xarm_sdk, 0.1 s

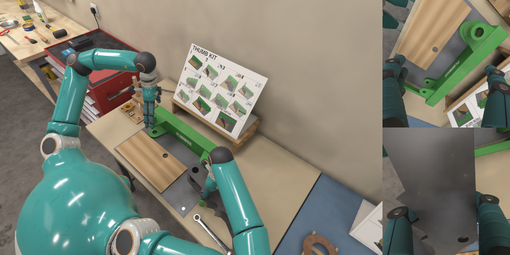R 366 -284 143, 0 -1 -100, 98 -19 1, 15, tips 0 -18 142, 12 11 143, -12 18 144. L 425 102 262, 0 0 -100, 83 56 0, 126, tips 0 75 145, 12 -74 147, -12 -74 147. Base. Camera 61 -446 900, 48 45 -75, 68 -73 0
right.set_servo_cartesian([366.2, -283.9, 143.1, 179.7, 0.8, 79.1])
right.set_gripper_position(102)
right.move_thumb(0.0, -17.9, 141.6)
right.move_index(11.5, 10.6, 142.8)
right.move_middle(-11.5, 18.0, 143.5)
left.set_servo_cartesian([424.9, 101.7, 262.3, 179.8, 0.0, 124.3])
left.set_gripper_position(850)
left.move_thumb(0.0, 75.1, 145.4)
left.move_index(11.5, -74.1, 146.5)
left.move_middle(-11.5, -74.1, 146.5)
base.move(0.0, 0.0, 0.0)

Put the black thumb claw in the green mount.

right.set_servo_cartesian([350.7, -261.1, 148.6, 179.6, 0.8, 69.9])
right.set_gripper_position(4)
right.move_thumb(0.0, -2.2, 135.4)
right.move_index(11.5, -2.2, 138.1)
right.move_middle(-11.5, 4.0, 139.6)
left.set_servo_cartesian([424.1, 102.7, 262.7, 179.8, 0.1, 124.3])
base.move(0.0, -0.1, 0.0)
